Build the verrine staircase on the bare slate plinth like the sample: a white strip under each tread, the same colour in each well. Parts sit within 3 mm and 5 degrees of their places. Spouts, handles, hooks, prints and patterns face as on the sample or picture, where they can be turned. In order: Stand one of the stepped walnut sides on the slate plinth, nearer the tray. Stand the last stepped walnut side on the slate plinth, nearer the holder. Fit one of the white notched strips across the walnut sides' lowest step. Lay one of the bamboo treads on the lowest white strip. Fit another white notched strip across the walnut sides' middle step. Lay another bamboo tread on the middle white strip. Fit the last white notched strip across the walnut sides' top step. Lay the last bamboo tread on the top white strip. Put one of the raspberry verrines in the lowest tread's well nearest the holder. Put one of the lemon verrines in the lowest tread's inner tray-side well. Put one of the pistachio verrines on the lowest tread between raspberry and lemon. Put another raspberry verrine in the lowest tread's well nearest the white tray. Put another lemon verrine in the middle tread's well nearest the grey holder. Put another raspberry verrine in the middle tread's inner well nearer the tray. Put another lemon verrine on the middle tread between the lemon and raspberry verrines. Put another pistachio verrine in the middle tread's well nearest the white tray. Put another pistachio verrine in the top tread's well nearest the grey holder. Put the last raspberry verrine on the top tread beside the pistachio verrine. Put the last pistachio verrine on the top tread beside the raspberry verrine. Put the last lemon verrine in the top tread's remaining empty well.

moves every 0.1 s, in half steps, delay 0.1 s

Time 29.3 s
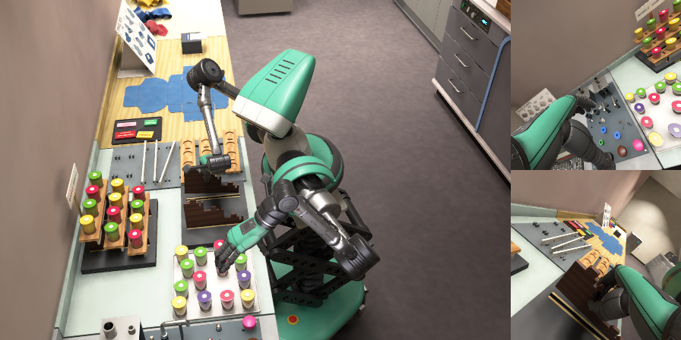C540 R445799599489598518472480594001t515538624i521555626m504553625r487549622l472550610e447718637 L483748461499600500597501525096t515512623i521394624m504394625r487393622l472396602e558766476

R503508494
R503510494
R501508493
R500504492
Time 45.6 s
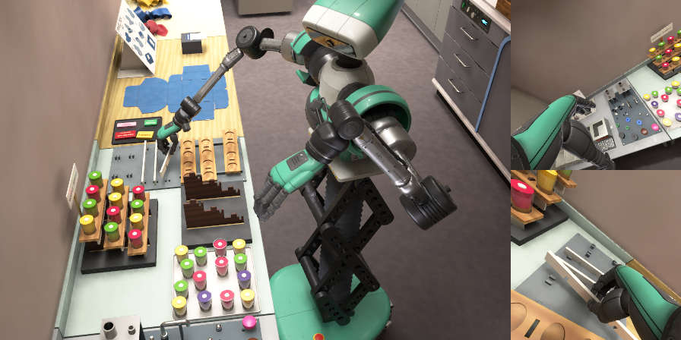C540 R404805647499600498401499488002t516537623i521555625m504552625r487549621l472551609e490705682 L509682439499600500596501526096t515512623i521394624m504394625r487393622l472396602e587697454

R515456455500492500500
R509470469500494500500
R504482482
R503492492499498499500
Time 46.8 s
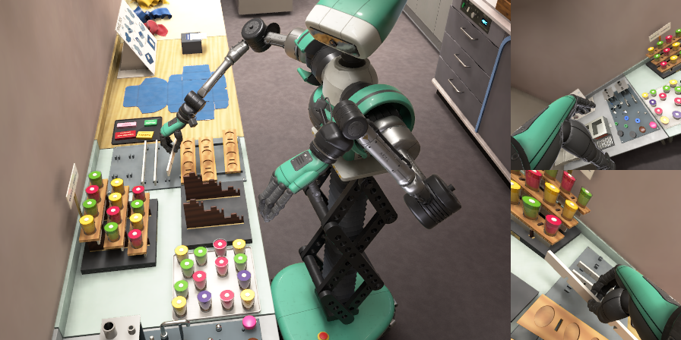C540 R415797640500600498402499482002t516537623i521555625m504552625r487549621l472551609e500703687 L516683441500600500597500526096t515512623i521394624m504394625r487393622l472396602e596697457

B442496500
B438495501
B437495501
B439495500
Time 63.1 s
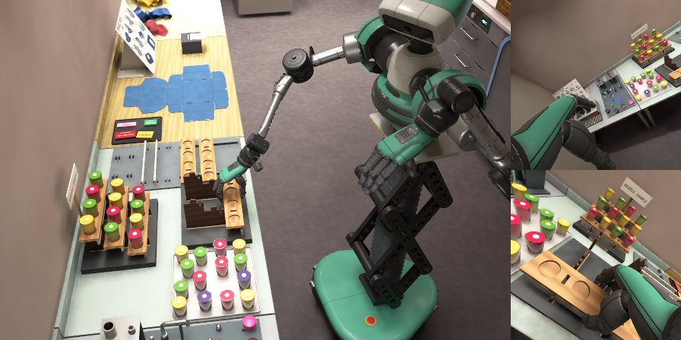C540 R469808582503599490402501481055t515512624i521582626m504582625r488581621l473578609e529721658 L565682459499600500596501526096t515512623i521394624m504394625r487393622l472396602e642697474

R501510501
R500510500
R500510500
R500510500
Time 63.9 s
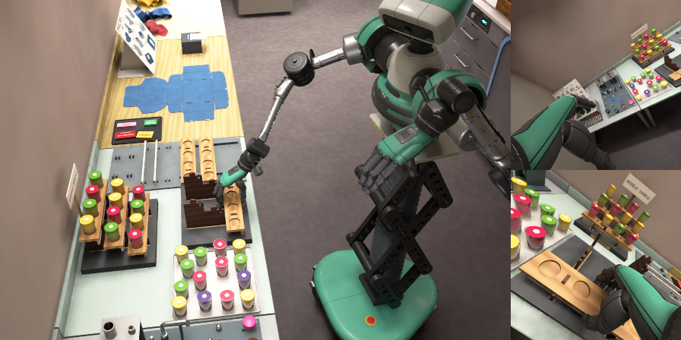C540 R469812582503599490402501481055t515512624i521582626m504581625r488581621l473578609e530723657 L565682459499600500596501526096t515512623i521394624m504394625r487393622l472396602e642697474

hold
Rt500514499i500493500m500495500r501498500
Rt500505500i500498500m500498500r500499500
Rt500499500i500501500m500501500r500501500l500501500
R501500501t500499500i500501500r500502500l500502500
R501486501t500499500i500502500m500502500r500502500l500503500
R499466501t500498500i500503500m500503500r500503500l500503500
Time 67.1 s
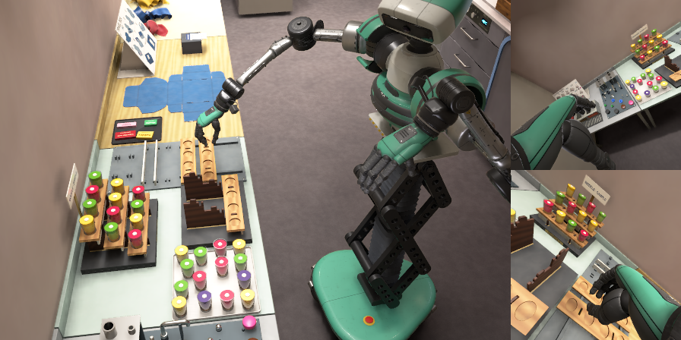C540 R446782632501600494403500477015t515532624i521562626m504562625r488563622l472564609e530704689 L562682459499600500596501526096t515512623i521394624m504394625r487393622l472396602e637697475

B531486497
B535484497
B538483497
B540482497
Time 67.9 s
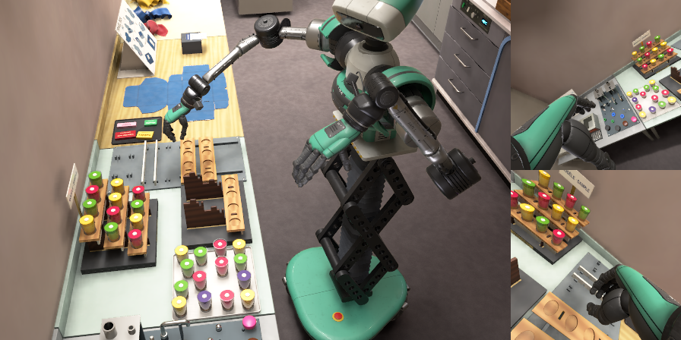C540 R412783641502600494403500478015t515532624i521562626m504562625r488563622l472564609e497704696 L524683466499600500597501524096t515512623i521394624m504394625r487393622l472396602e600697480

B536484497
B532485497
B527488498
B522491498
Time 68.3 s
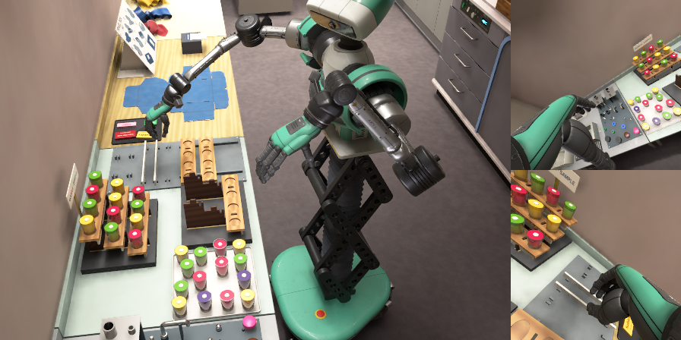C540 R396783645502600494402501479015t515532624i521562626m504562625r488563622l472564609e482704700 L506683469500600500597500523096t515512623i521394624m504394625r487393622l472396602e584697482

R504496499 B516493499
B509496499
hold
hold
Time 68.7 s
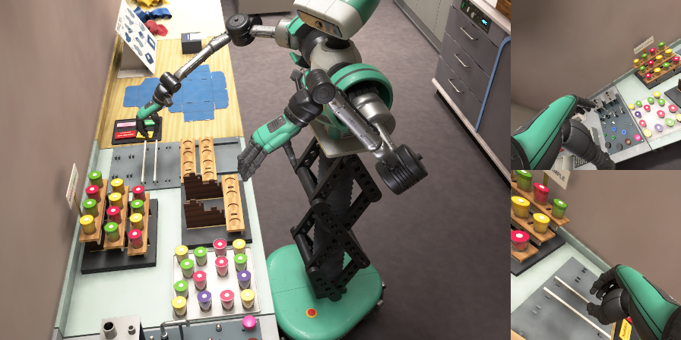C540 R389783646502600494402501479015t515532624i521562626m504562625r488563622l472564609e478704701 L499683471500600500597500523096t515512623i521394624m504394625r487393622l472396602e579697483

hold
hold
hold
hold
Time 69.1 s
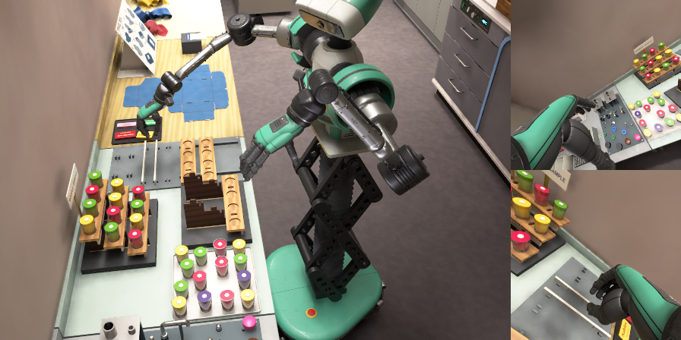C540 R391783646501600494402500479015t515532624i521562626m504562625r488563622l472564609e478704701 L501682470499600500597501523096t515512623i521394624m504394625r487393622l472396602e579697483

hold
hold
hold
R503502500 L503502500
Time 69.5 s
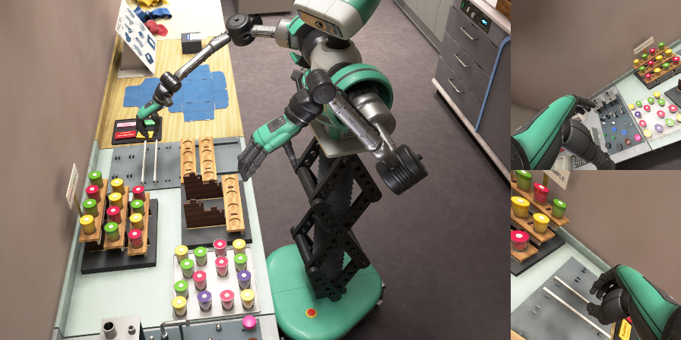C540 R390783646502600494402500479015t515532624i521562626m504562625r488563622l472564609e478704701 L500682470499600500597501523096t515512623i521394624m504394625r487393622l472396602e579697483

R500512500e503522503 L500512500e496516499
R500528500e503544506 L497526500e490534498
R499546501e503562506 L497542500e487550498
R500554500e501566504 L497552500e486562497
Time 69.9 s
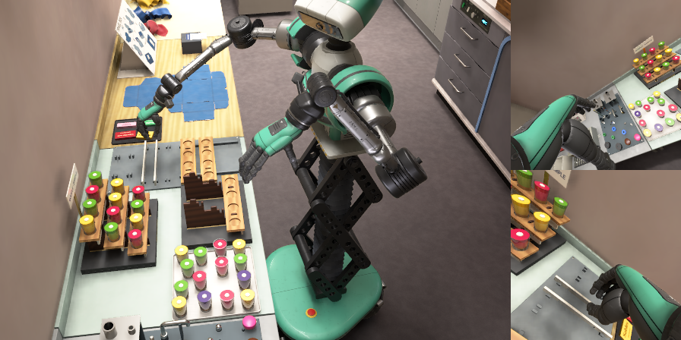C540 R390787646502600494402501479015t515532624i521562626m504562625r488563622l472564609e478712701 L500687470499600500597501523096t515512623i521394624m504394625r487393622l472396602e577704483

R500552500e501562504 L499552499e484562498
R500544500500500500500e501556504 L500546500e487554498
R500536500e500548506 L501536501e489544497
R501538501e500548506 L501536501e489544497
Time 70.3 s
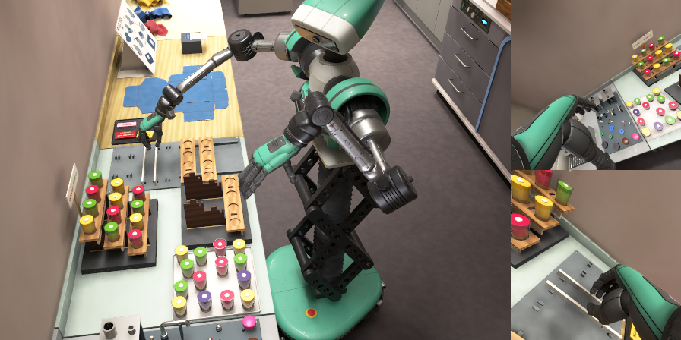C540 R390798646502600494402501479015t515532624i521562626m504562625r488563622l472564609e479724702 L500698470499600500597501523096t515512623i521394624m504394625r487393622l472396602e575716482

R501538501e500548506 L500536500e486546497
R500536500e500546506 L500536500e486544497
R499534499e500548506 L500536500e484546498
R500534500e500550506 L503534500e483546497
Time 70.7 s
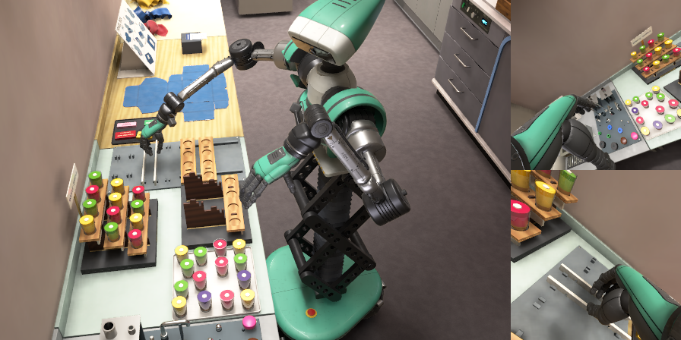C540 R390806646502600494402501479015t515532624i521562626m504562625r488563622l472564609e479734703 L500706470499600500597501523096t515512623i521394624m504394625r487393622l472396602e572727482

R500524500e501546510 L503524500e484538496
Re501534510 L501512501e487522498
L501502501
hold
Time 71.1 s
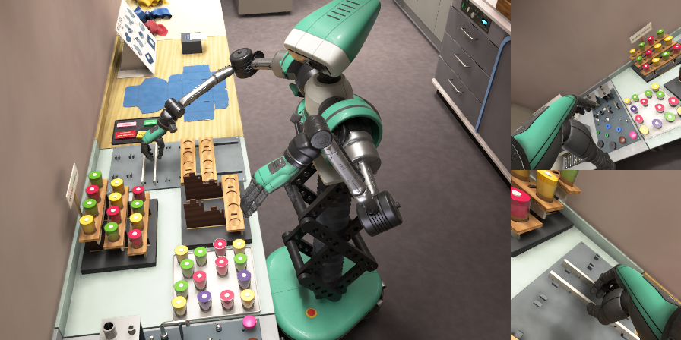C540 R390810646502600494402500479015t515532624i521562626m504562625r488563622l472564609e479742705 L500710470499600500597501523096t515512623i521394624m504394625r487393622l472396602e569732481

R501500501
hold
hold
R496506513503496500500
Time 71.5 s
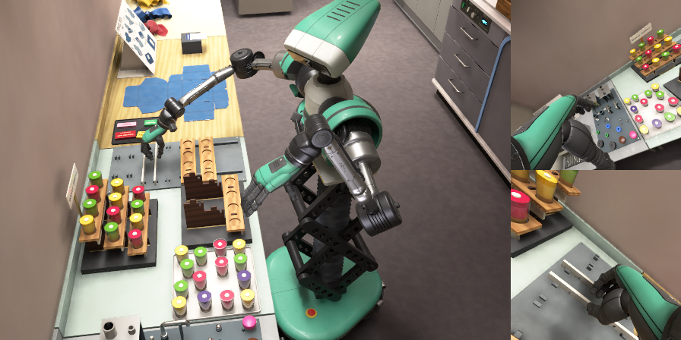C540 R390810646502600494402500479015t515532624i521562626m504562625r488563622l472564609e479741705 L501710470499600500597501523096t515512623i521394624m504394625r487393622l472396602e569732481

R491508528506492503500
R491508531507492504500
R495510524506494503500
hold
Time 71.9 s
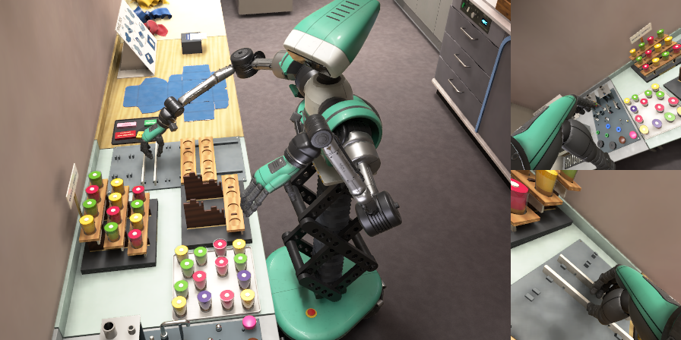C540 R389811651500600498403500474015t515532624i521562626m504562625r488563622l472564609e480741706 L501710471499600500597501523096t515512623i521394624m504394625r487393622l472396602e569732481

R500504503
hold
hold
hold
R499512501
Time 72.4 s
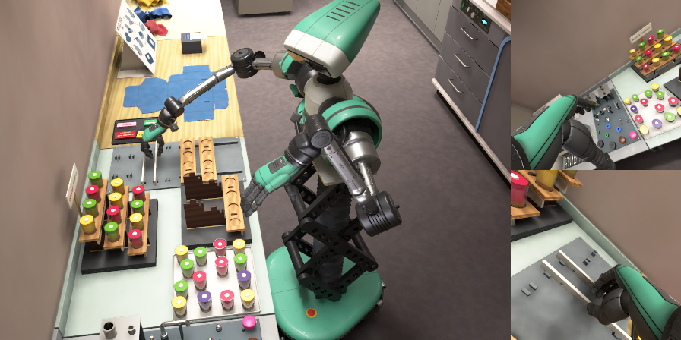C540 R389812652500600499404500473015t515532624i521562626m504562625r488563622l472564609e480741706 L501710470499600500597501523096t515512623i521394624m504394625r487393622l472396602e569732481

R499522501
R500530500
R500530500t500503500i500496500m500498500r500497500l500497500
R500526500t500505500i500494500m500495500r500495500l500495500
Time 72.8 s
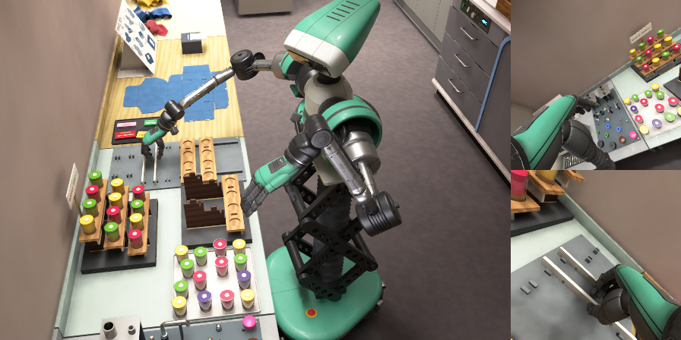C540 R388818652500600499404500473014t515532624i521561626m504562625r488562622l472564609e479743704 L500710470499600500597501523096t515512623i521394624m504394625r487393622l472396602e569732481

R500518500t500505500i500494500r500495500l500495500
R500508500t500505500i500494500m500495500r500495500l500495500
Rt500503500i500496500m500495500r500495500l500495500
Rt500499500i500499499m500495500r500495500l500495500
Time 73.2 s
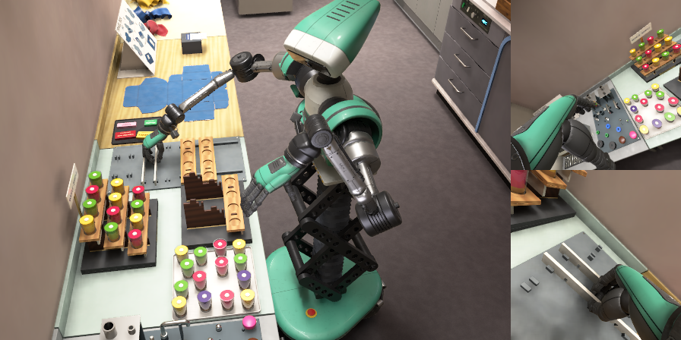C540 R388820652500600499404499474004t515536625i521556627m504555625r488556622l472557609e479744704 L501710470499600500597501523096t515512623i521394624m504394625r487393622l472396602e569732481

Rm500495500r500495500l501496500
Rt501507498i499493498m500500499r500494500l501495500
Rt501514496i499491498m500500499
Rt501518494i499489497m500499498l500497500
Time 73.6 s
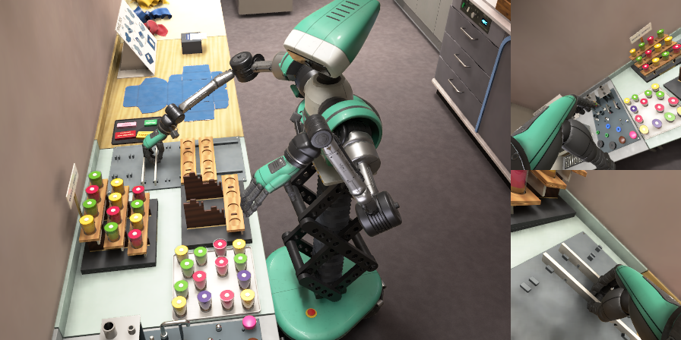C540 R388820652500600499404499474003t515537625i521555626m504554625r487550622l473551609e479744704 L500710470499600500597501523096t515512623i521394624m504394625r487393622l472396602e569732481

Rr500497498
R500498500m500497499r501495498
R500482500t501515495
R501462499r501496498
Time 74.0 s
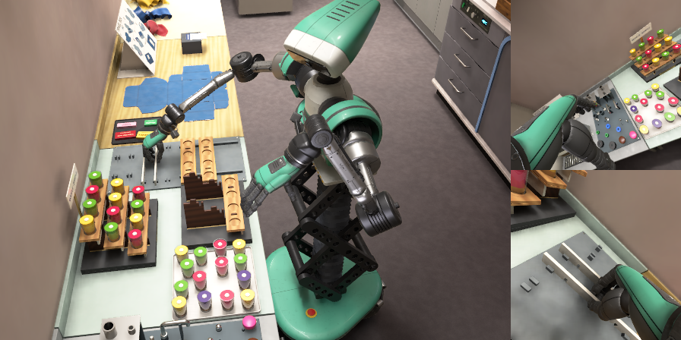C540 R388819652500600499404500473002t515538625i521555626m504553625r487550623l472550609e479744704 L500710470499600500597501523096t515512623i521394624m504394625r487393622l472396602e569732481

R504446493
R509440483
R515436466
R525436448
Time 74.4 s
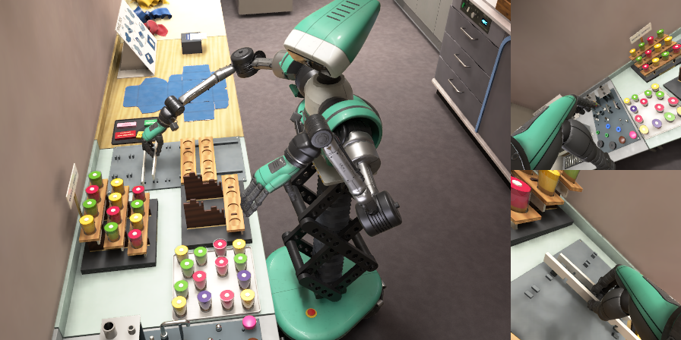C540 R390807649500600499404499474002t515537625i521555626m504553625r487549622l472550609e480740706 L501710471499600500597501523096t515512623i521394624m504394625r487393622l472396602e569732481

R533440434499498499500
R540446427
R546450421
R552456419
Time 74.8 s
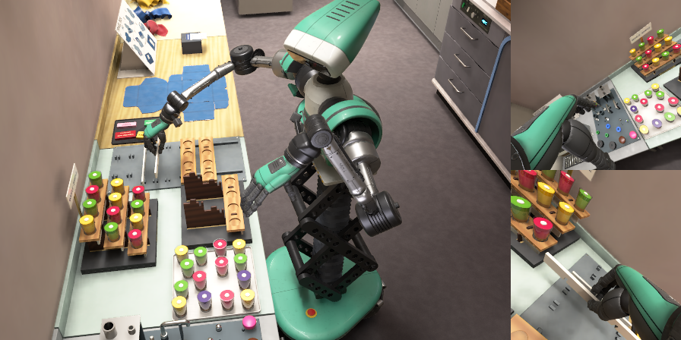C540 R398795634500600498404500473002t515537625i521555626m504553625r487549622l472550609e478737705 L501710470499600500597501523096t515512623i521394624m504394625r487393622l472396602e569732481

R555460419
R559464420
R563468421
R567470423
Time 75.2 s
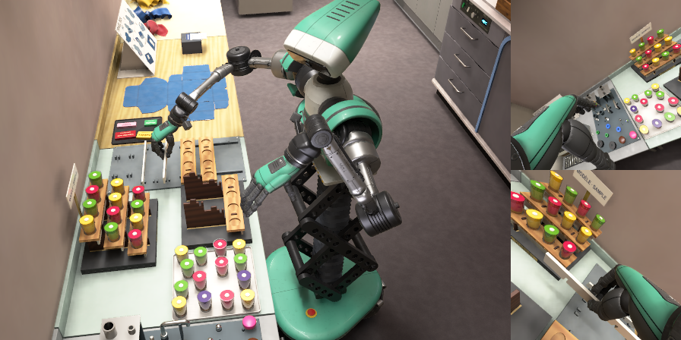C540 R410787616500600499404500473002t515537625i521555626m504553625r487549622l472550609e474737700 L500710470499600500597501523096t515512623i521394624m504394625r487393622l472396602e569732481

R571470427500498497500t500516494m500499499
R574470430
R576472434
R578474437
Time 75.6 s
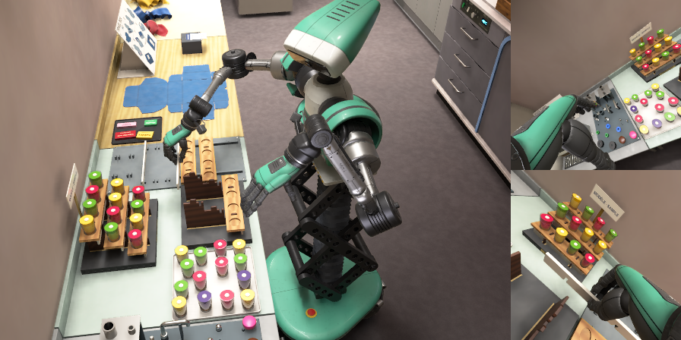C540 R426781601501600499404501472002t515538624i521555626m504553625r487549622l472550609e470736692 L500710470499600500597501523096t515512623i521394624m504394625r487393622l472396602e569732481

R584480440e482492459
R587488443
R584500449499498499500
R581512454t499515495i499489496
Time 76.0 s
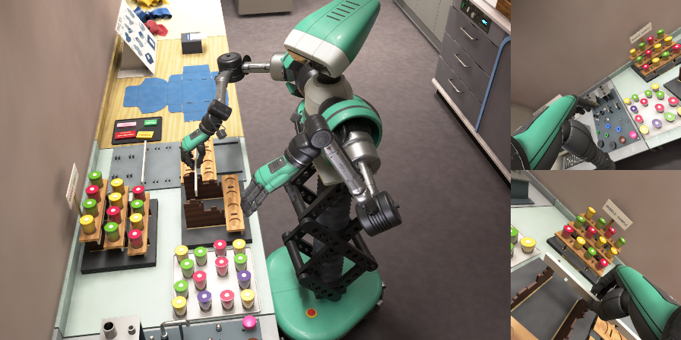C540 R443779589501600498404501471002t515538624i521555626m504553625r487549622l472550609e466736683 L501710470499600500597501523096t515512623i521394624m504394625r487393622l472396602e569732481

R571528464501498499500
R558542471
R543552481
R530556488
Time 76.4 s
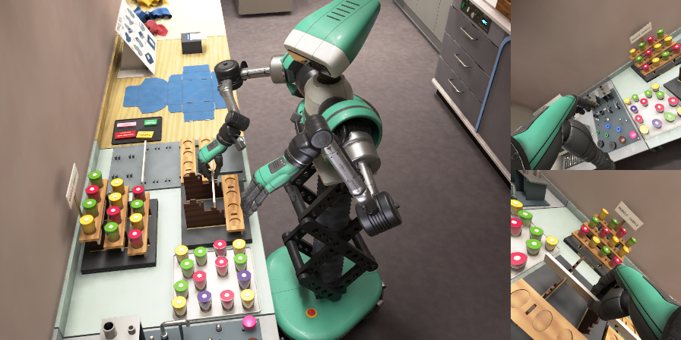C540 R455786583502600499404502471002t515538625i521555626m504553625r487549622l472550609e465739677 L501710470499600500597501523096t515512623i521394624m504394625r487393622l472396602e569732481

R517550495
R507540499
R503526500
R501514499
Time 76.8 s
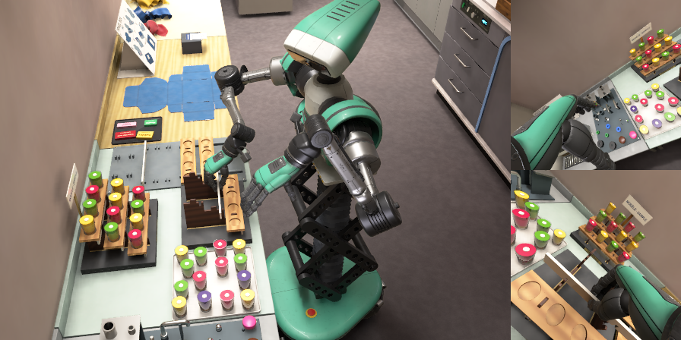C540 R458796582502600499404502471002t515538625i521555626m504553625r487549622l472550609e466744674 L500710470499600500597501523096t515512623i521394624m504394625r487393622l472396602e569732481

R500506500
hold
hold
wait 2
R500502500497500500500
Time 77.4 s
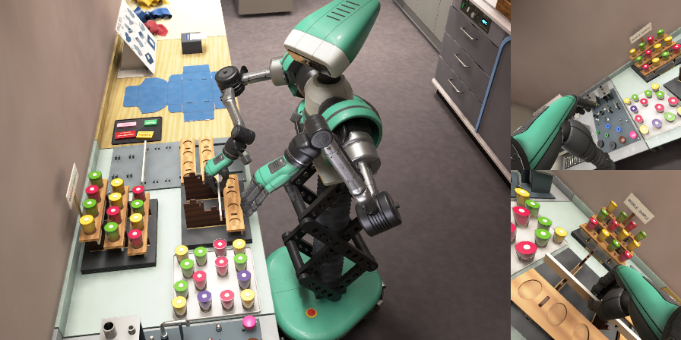C540 R458797581502600499404502471002t515538625i521555626m504553625r487549622l472550609e466744674 L501710470499600500597501523096t515512623i521394624m504394625r487393622l472396602e569732481

R500506500497498500500
R500506500497498500500
R500508500
R500510500
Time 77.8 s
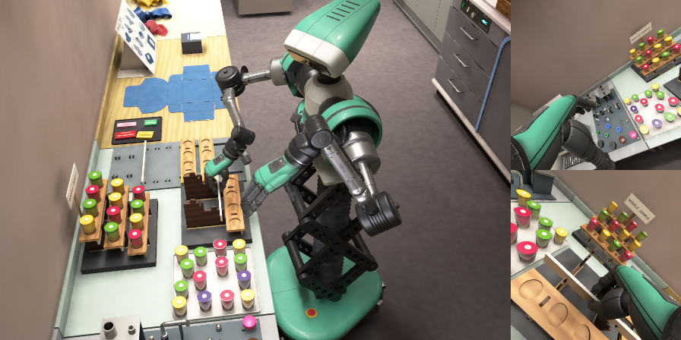C540 R458798581502600497405501470002t515538625i521555626m504553625r487549622l472550609e467745675 L500710470499600500597501523096t515512623i521394624m504394625r487393622l472396602e569732481

R500512500
R501510501
R501510501t498515494m501499500
R500510500
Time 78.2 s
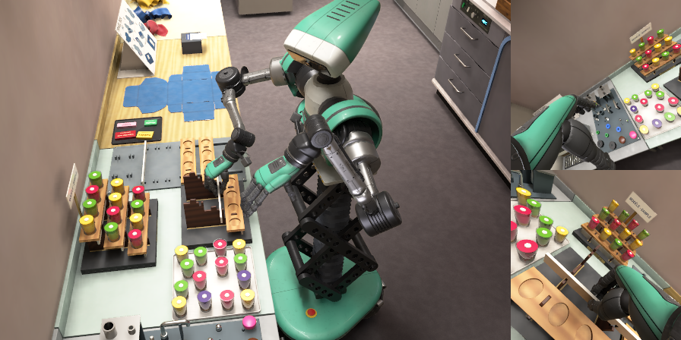C540 R458800581502600497405501470002t515538625i521555626m504553625r487549622l472550609e467746675 L500710470499600500597501523096t515512623i521394624m504394625r487393622l472396602e569732481

R500510500
R500508500
R500508500
R497510500
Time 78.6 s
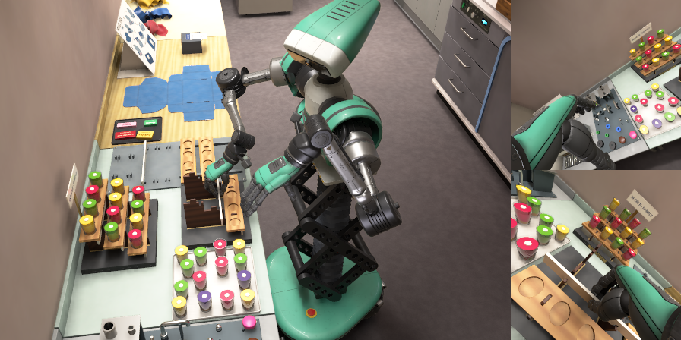C540 R458802581502600497405501470002t514538624i521555626m505554625r487550622l472550609e467747675 L500710470499600500597501523096t515512623i521394624m504394625r487393622l472396602e569732481

R497510500
R500508500
R501508501
R501510501
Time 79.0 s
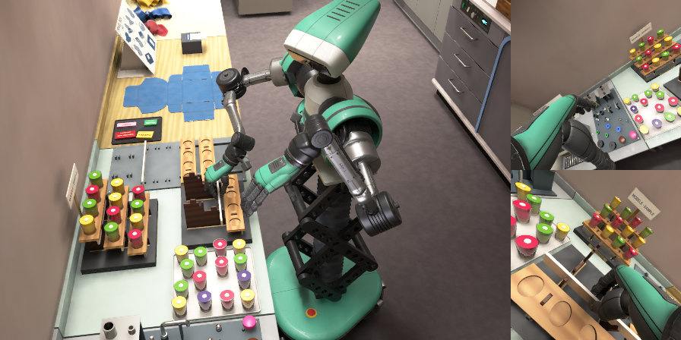C540 R458804581502600497405501470002t514537624i521555626m505554625r487550622l472550609e467747675 L501710470499600500597501523096t515512623i521394624m504394625r487393622l472396602e569732481

R500508500
R500508500
R500506500
hold
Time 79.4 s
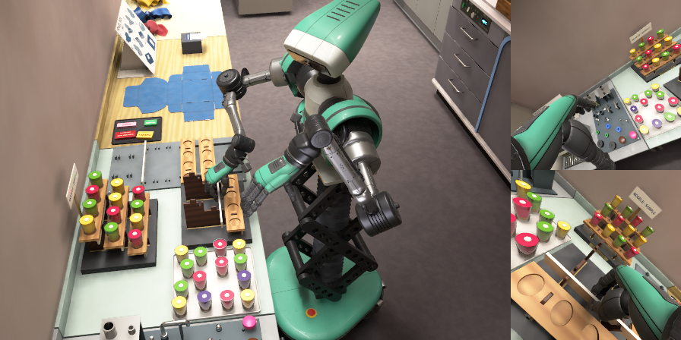C540 R458806581502600497405501470002t514537624i520555626m505553625r487549622l472550609e468748675 L501710470499600500597501523096t515512623i521394624m504394625r487393622l472396602e569732481

hold
hold
Rt499508498i500494498r500498499
R501502501t500501500i500501500m500501500r500500501
Rt500499500r500501500l500501500
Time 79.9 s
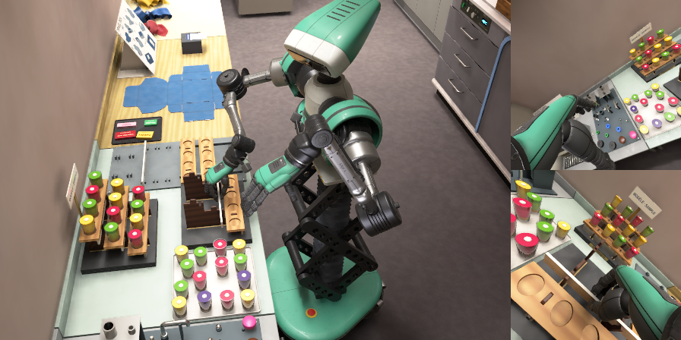C540 R458806581502600497405501470002t514537625i521555626m505553625r487549622l472550609e468748675 L501710470499600500597501523096t515512623i521394624m504394625r487393622l472396602e569732481

Rt500499500i500502500m500502500r500502500l500502500
Rt500498500i500502500m500503500r500503500l500503500
R500498500t500497500i500503500m500503500r500503500l500504500
R500480500t500494499i500508499m500507500r500511500l500511500
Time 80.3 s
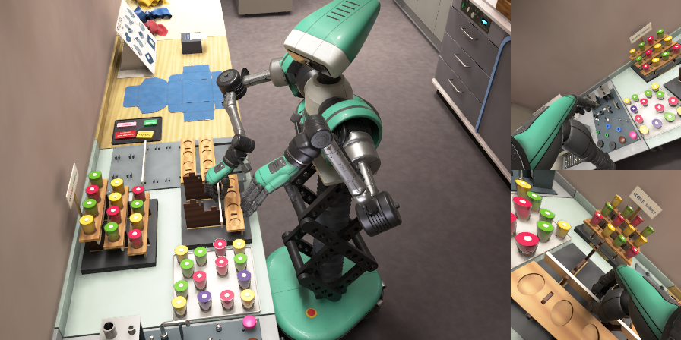C540 R458806581502600497405501470007t515535625i521558627m505556625r487552622l472552609e468748675 L500710470499600500597501523096t515512623i521394624m504394625r487393622l472396602e569732481

R500460500t500496499i500506499r500511500
R500446506497500500500t500498500i500504499
R498442516m500503501l500506500
R495444530500502500500t500494500i500506500m500507500r500507500l500509500
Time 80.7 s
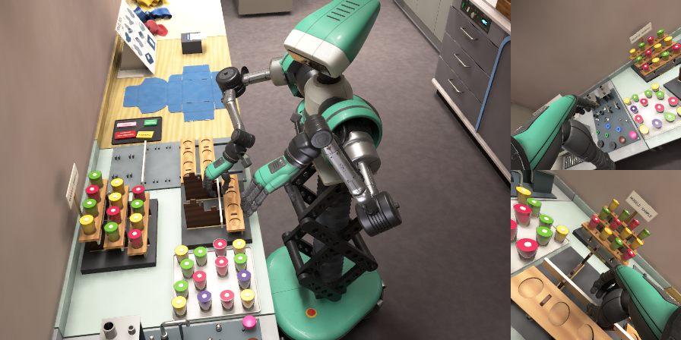C540 R458798582502600496405501470017t515531624i521564625m505562625r487563622l472563609e467744677 L500710470499600500597501523096t515512623i521394624m504394625r487393622l472396602e569732481

R492454544500502500500t500488500i500511500m500512500r501510499l500511500
R488470565500502500500t500484500i500516500m500515500r501515500l500513500
R484484580499502499500t500482500i500517500m500517500r501512500l500518500
R476498590499504499500t500484500i500515500m500515500r500516500l500516499
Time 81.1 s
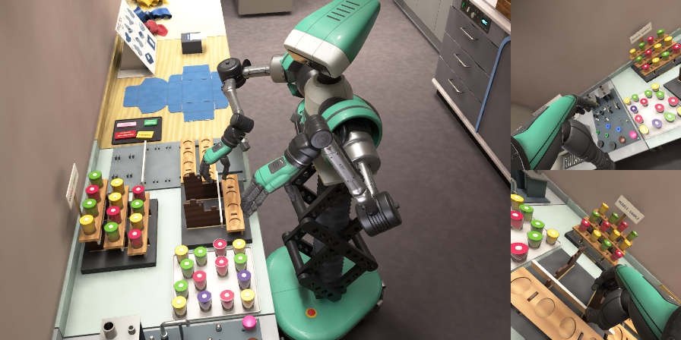C540 R456790593502600496404501471044t515518624i521577625m504576625r488576622l472577610e470739691 L500710470499600500597501523096t515512623i521394624m504394625r487393622l472396602e569732481

R471510596500504500500
R466522597500504500500
R462528596500504500500
R458532591499504499500r500501500
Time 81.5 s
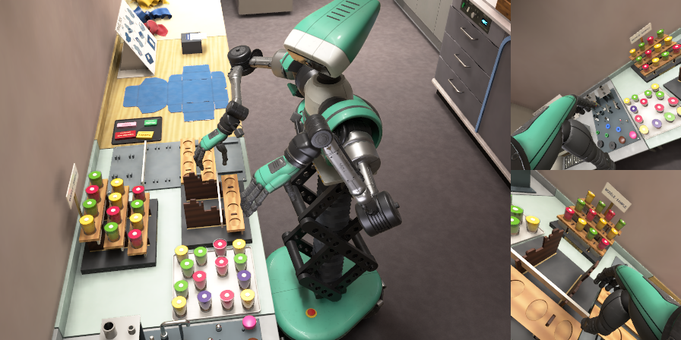C540 R450792613502600494403501474069t514505624i521589625m504588625r488589622l472590608e482736710 L501710470499600500597501523096t515512623i521394624m504394625r487393622l472396602e569732481

R452536589497504500500
R450538586499504501500
R445538584500504500500
R441538580500506500500
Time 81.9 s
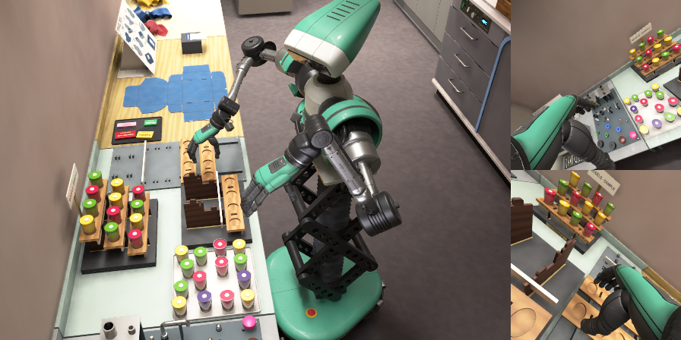C540 R441800632502600493403500477069t514504624i521589625m504588625r488589622l472590608e494734721 L501710470499600500597501523096t515512623i521394624m504394625r487393622l472396602e569732481

R438540577
R436542571497504500500
R437542567497504500500
R449536550
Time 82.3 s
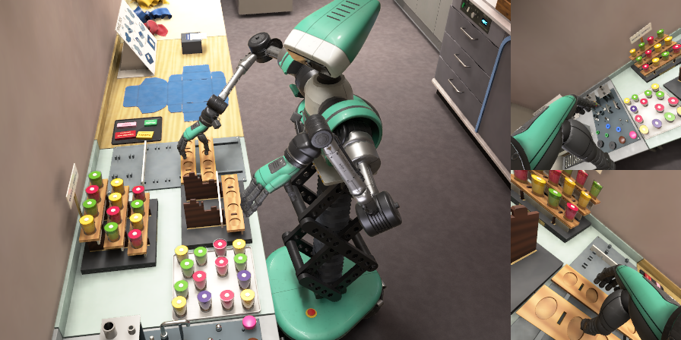C540 R428809648502600491402500480069t514504624i521589625m504588625r488589622l472590608e498734723 L501710470499600500597501523096t515512623i521394624m504394625r487393622l472396602e569732481

R466528534
R483516514501502501500
R493506504
hold
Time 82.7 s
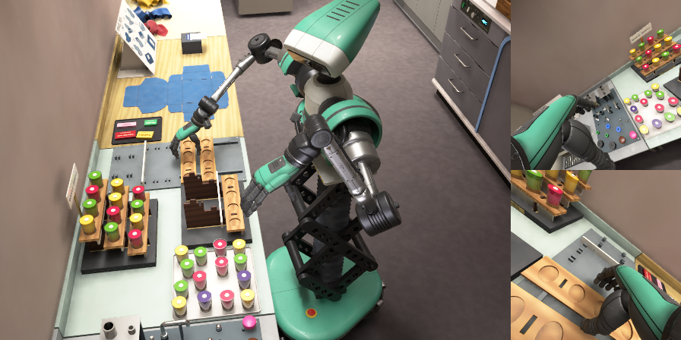C540 R421814654502600491402500481069t514504624i521589625m504588625r488589622l472590608e497735723 L500710470499600500597501523096t515512623i521394624m504394625r487393622l472396602e569732481

R500500500
hold
hold
hold
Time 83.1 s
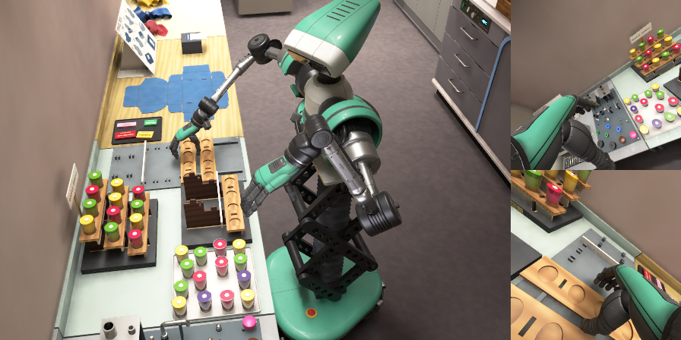C540 R421814654501600492402500481069t514504624i521589625m504588625r488589622l472590608e497735723 L500710470499600500597501523096t515512623i521394624m504394625r487393622l472396602e569732481

R501510501
R503520500
R503522500
R501520501t501503500i500498500m500497500r500497500l500495501
R501516501t501505500i500495500m500495500r500495500l500492501
